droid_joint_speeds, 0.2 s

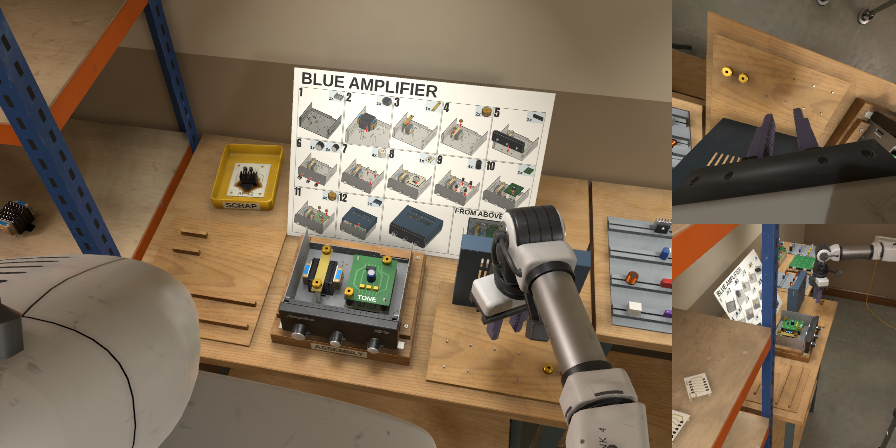R joints 91 95 -93 109 -87 85 -14, 621 -285 87, 1 0 -100, -52 85 -1, 27. Torso joints 676. Base. Camera 75 -190 961, 61 17 -77, 21 -98 -4

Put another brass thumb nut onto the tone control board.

[0.16, -0.09, -0.07, -0.26, -0.09, -0.04, -2.38, 0.75, 0.000, 0.000, 0.000, 0.00]
